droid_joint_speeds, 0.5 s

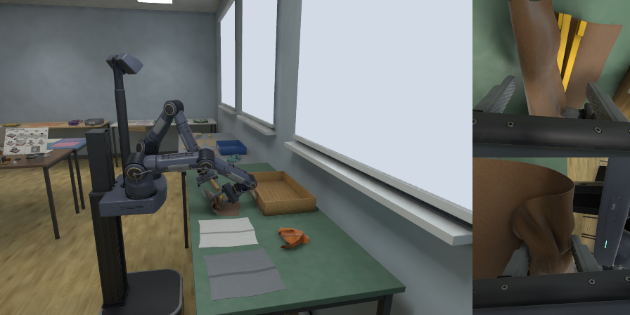R joints 4 83 13 44 -13 112 -68, 458 -117 44, -85 14 -51, -52 0 85, 51. L joints -49 54 -25 115 -31 1 -28, 448 -19 67, 38 -17 -91, 92 1 38, 97. Torso joints 593. Base. Camera 312 -1622 688, 17 95 -25, 99 -17 0

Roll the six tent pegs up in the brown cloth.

[0.00, 0.00, 0.00, 0.01, 0.00, 0.00, 0.00, 0.58, 0.83, -0.07, 0.85, -0.30, 0.05, 0.60, -0.38, 0.02, 0.000, 0.000, 0.000, 0.000]
